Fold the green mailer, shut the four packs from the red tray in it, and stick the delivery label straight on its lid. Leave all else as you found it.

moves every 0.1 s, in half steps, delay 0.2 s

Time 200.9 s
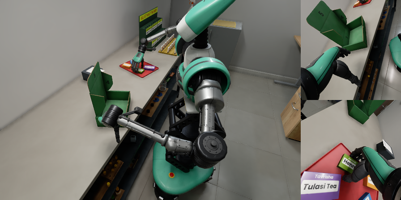C538 R486679570500600500452500412069t515504624i521589626m504588625r487590622l472590609e568592586 L467652381500600500542500409096t515512623i521394624m504394626r487393622l472396602e553615332

R499502498500502500500t500505500i500496500m500495500r500495500l499496500
Rt500504500i500495500m500495500r500495500
R499500498t500504500i500495500m500495500r500495500l500496500
Rt500504500i500495500m500495500r500495500l500496500
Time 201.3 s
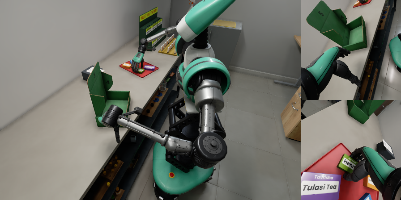C538 R486679570500600500452500412057t515510624i521583626m504582625r487583622l472584610e568592586 L467652381500600500542500409096t515512623i521394624m504394626r487393622l472396602e553615332

Rt499500500i500495500m500498500r500495500
Ri500495500m500501500r500495500l500497500
Rt500504500i500499500m500499500r500496500l500496500
Rt501510499i500499499m500498499r500499500
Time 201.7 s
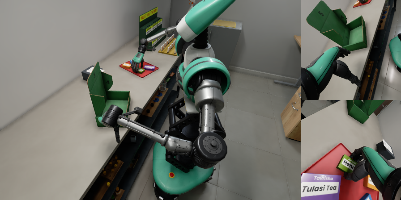C538 R486679569500600500452500413053t515511624i521578626m504578626r487578622l472579610e568592586 L467652381500600500542500409096t515512623i521394624m504394626r487393622l472396602e553615332

hold
Rt500510499i500497499m500498499l500498500
Rt499508500i500495500m500497500
hold
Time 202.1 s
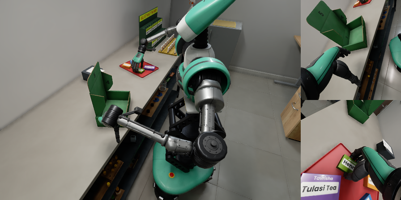C538 R486679569500600500452500413051t516513624i521579625m504578625r487577622l472576610e568592586 L467652381500600500542500409096t515512623i521394624m504394626r487393622l472396602e553615332

Re503512501
R501500502
Re507516502
hold
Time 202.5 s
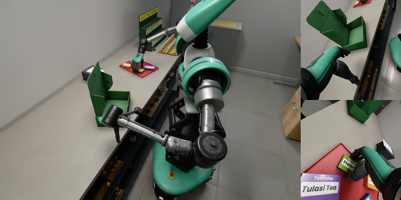C538 R485679569500600500452500413051t516512625i521578625m504578625r487577622l472574610e569594586 L467652381500600500542500409096t515512623i521394624m504394626r487393622l472396602e553615332

hold
R502502499e505510502
Re507512502
hold
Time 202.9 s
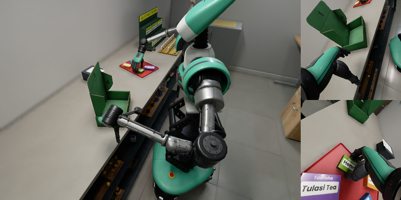C538 R485679570500600500452500412051t515512625i521578625m504578625r487577622l472574610e570596586 L467652381500600500542500409096t515512623i521394624m504394626r487393622l472396602e553615332

Re504510501 Le500498500
hold
R500490500
R503474501
